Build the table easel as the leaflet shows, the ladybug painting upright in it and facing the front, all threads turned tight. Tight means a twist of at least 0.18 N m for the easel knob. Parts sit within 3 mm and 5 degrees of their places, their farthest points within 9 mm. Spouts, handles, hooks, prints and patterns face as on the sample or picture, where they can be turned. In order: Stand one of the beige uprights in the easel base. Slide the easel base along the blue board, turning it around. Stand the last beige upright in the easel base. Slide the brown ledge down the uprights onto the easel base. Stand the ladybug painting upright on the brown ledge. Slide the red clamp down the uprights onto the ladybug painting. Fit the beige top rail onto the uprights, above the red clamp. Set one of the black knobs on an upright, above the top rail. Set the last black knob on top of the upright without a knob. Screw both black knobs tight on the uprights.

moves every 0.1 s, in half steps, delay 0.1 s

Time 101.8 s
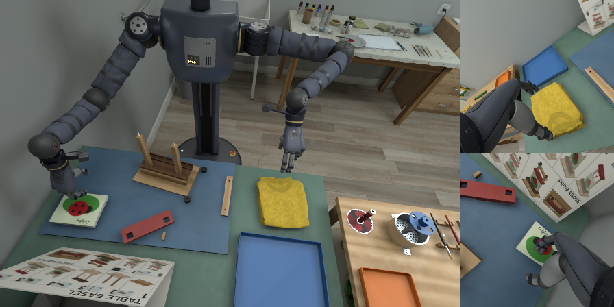C552 R376692357503587550494550414050t515514624i523579625m507579625r490540566l479539560e375657431 L561670378500600500498500600092t515507624i524400625m506399625r490460566l479461560e615611463

R458500532500508500500 L504500503 B500500522
R456500533500508500500 B500500523
R454500534500510500500e479508529 L501500502500498500500 B500500524
R454500534502510499500 L502500504 B500500524
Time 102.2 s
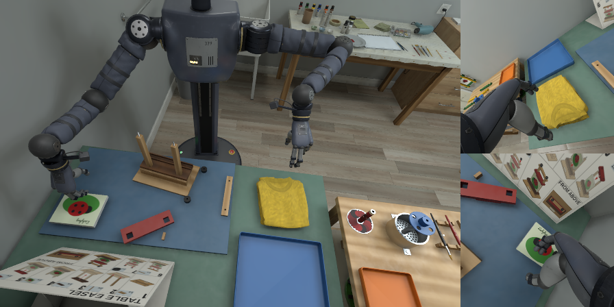C552 R376692357503587550494550414050t515514624i523579625m507579625r490540566l479539560e374658430 L569670384500600500492500600092t515507624i524400625m506399625r490460566l479461560e616611470

R453500535502510499500 B500500524
R453500535500510500500 L503500501 B500500525
R451500535500510500500 B500500525
R452500537500508500500 B500500525
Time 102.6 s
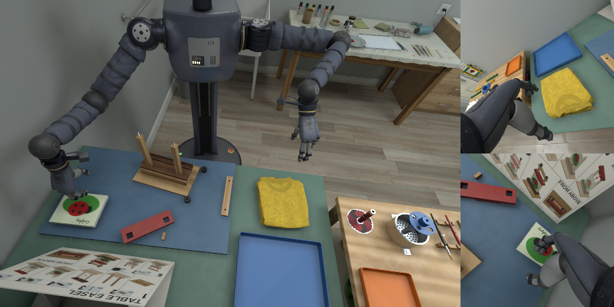C552 R377692357503587550494550414050t515514624i523579625m507579625r490540566l479539560e374659430 L577671391500600500484500599092t515507624i524400625m506399625r490460566l479461560e618611481

R450498538500510500500 B500500525
R449500536500510500500 L501500502 B500500526
R451500535500510500500 B500500526
R450500538501510502500 B500500525
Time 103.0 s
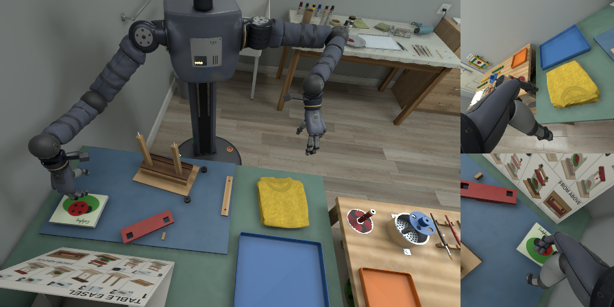C552 R376692357503587550494550414050t515514624i523579625m507579625r490540566l479539560e373659430 L585671399500600500476500597092t515507624i524400625m506399625r490460566l479461560e619611492

R448500539501510502500 B500500525
R447500537500510500500 B500500526
R449500536502510499500 B500500526
R452498537502510499500 B500500525
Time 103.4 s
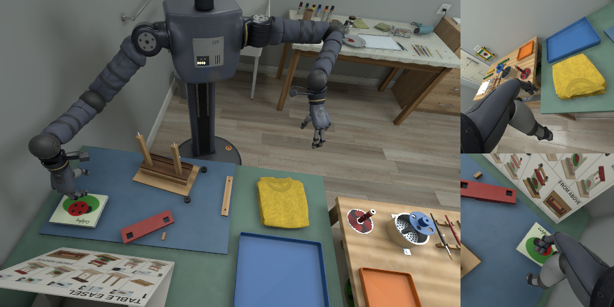C552 R376692357503587550494550414050t515514624i523579625m507579625r490540566l479539560e372658430 L592671408500600500469500595092t515507624i524400625m506399625r490460566l479461560e619611503

R450500538500510500500 B500500525
R448500539500510500500 B500500525
R450500538500510500500 B500500525
R451500535501510502500 L499498498 B500500524
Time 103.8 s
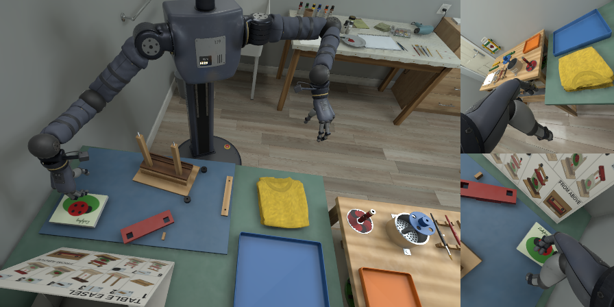C552 R376691357504587550494550414050t515514624i523579625m507579625r490540566l479539560e371658430 L599671417500600500462500592092t515507624i524400625m506399625r490460566l479461560e618611514

R451500535501510502500 B500500524
R451500535500510500500 L499500498 B500500523
R453500535500510500500 B500500523
R454500536500510500500 L497500499 B500500523
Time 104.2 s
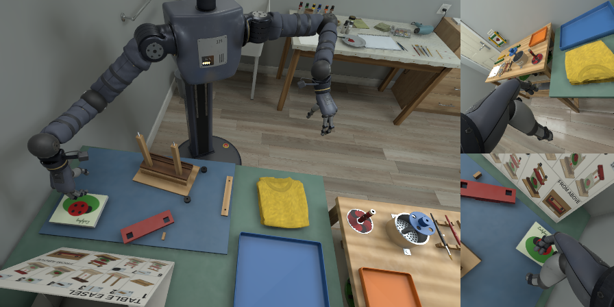C552 R375692358504587550494550414050t515514624i523579625m507579625r490540566l479539560e373658431 L604670425500600500455500589092t515507624i524400625m506399625r490460566l479461560e617610523

R455500535500508500500 B500500523
R454500534503508501500 L499500498 B500500522
R454500534503510501500 B500500521
R456500533500510500500 L498500496 B500500520
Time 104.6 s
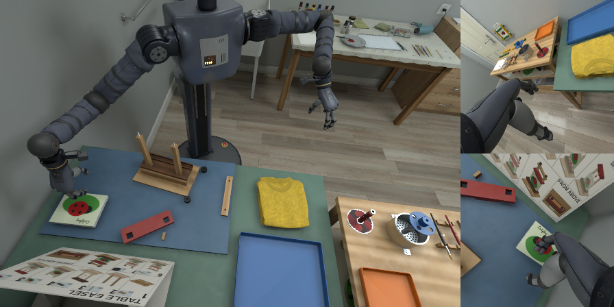C552 R375691358504586550493550414050t515514624i523579625m507579625r490540566l479539560e375659431 L608670434500600500449500586092t515507624i524400625m506399625r490460566l479461560e615611532

R458500532500508500500e488500532 L498500496499502498500 B500500519
R460500531501508502500e486498528 B500500519
R461500528501508502500 L499500498 B500500519
R462500527500508500500 B500500518
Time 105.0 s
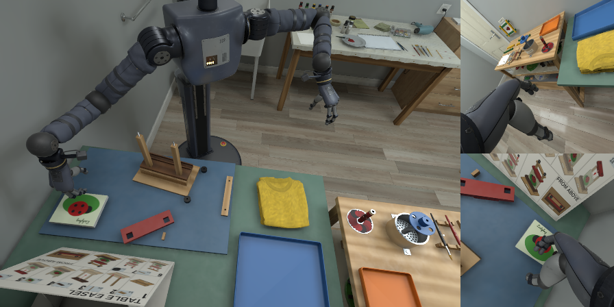C552 R374692359504586550493550414050t515514624i523579625m507579625r490540566l479539560e377660431 L612671442501600500445500583092t515507624i524400625m506399625r490460566l479461560e612611542

R464500526500506500500 L500500496 B500500517
R465500528500506500500 L500500496 B500500516
R467500527500508500500 L498500496 B500500515
R468500524500508500500 L498500496 B500500514
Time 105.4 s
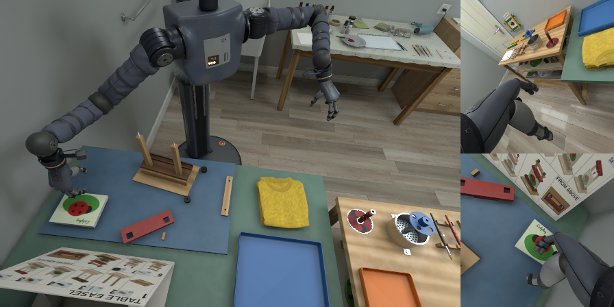C552 R373691359504587550493550414050t515514624i523579625m507579625r490540566l479539560e378660431 L614671447501600500441500581092t515507624i524400625m506399625r490460566l479461560e610611546

R469500523501506502500 L498500496500502500500 B500500513
R471500522501504502500 L498500496 B500500513
R473500521500504500500 L498500496 B500500512
R475500518500506500500 L498498496 B500500511
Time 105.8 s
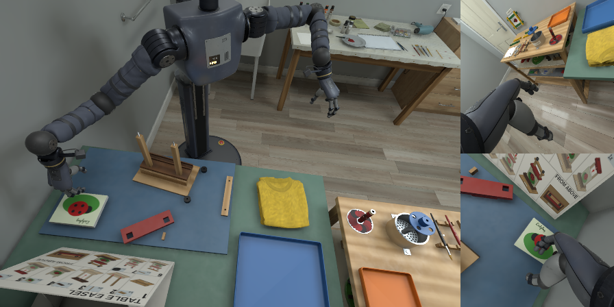C552 R372691360504587550492550414050t515514624i523579625m507579625r490540566l479539560e380661431 L616671452501600500439500579092t515507624i524400625m506399625r490460566l479461560e609611551

R477500517 L500498496 B500500509
R479500516500504500500 L500500496500502500500 B500500509
R481500515500504500500 L498500496 B500500508
R483500514500504500500 L498500496 B500500507
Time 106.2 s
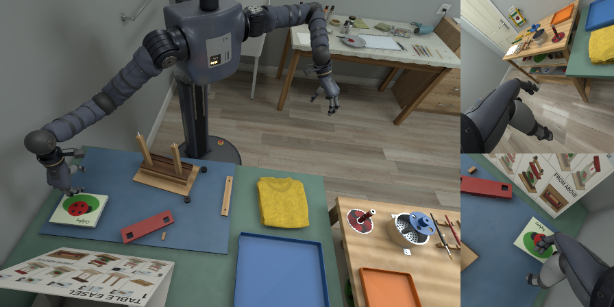C552 R372692360505587550491550414050t515514624i523579625m507579625r490540566l479539560e381661431 L617670455501600500437500578092t515507624i524400625m506399625r490460566l479461560e608611554

R484500513500504500500 L497500495 B500500505
R486500512 L499500494 B500500504
R489500508502502499500 L499500494500502500500e503494494 B500500504
R491500505 L498500496e503494494
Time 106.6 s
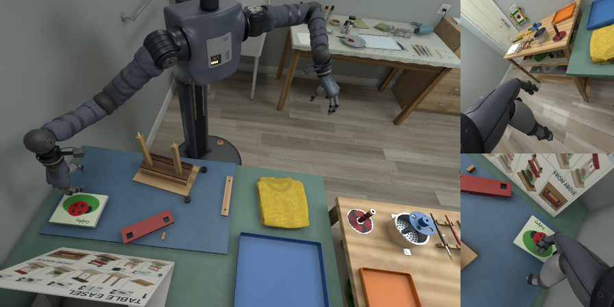C552 R370692362505587550491550414050t515514624i523579625m507579625r490540566l479539560e382661432 L617670456501600500436500577092t515507624i524400625m506399625r490460566l479461560e607611555

R493500504500502500500 L498500496e504496495
R509500495498498501500 L498500496
R512498493 L500498496 B502500500
R503498501 L500500496 B505500500
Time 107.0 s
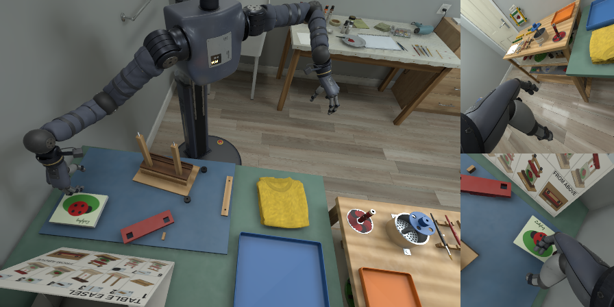C552 R371692361505587550491550414050t515514624i523579625m507579625r490540566l479539560e383661432 L617670455501600500436500577092t515507624i524400625m506399625r490460566l479461560e607610555

R492500511 L501502497501502502500 B508500500
R488500516 B511500500
R484500520 L500500500500500500500 B513500500
R482500521 B514500500
